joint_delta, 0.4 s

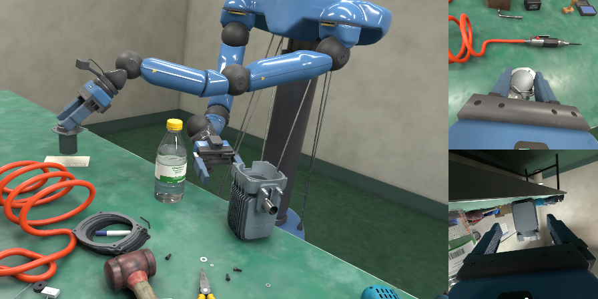R joints -31 30 77 49 -44 -48, 625 254 55, 42 87 -24, -90 43 0, 94. L joints -27 67 34 -11 -54 -165, 835 -129 114, 72 -19 -67, -25 -97 0, 47. Torso joints 447. Camera 1227 715 420, -73 -58 -36, -65 75 13

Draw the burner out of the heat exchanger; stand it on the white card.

L503493466506542494490
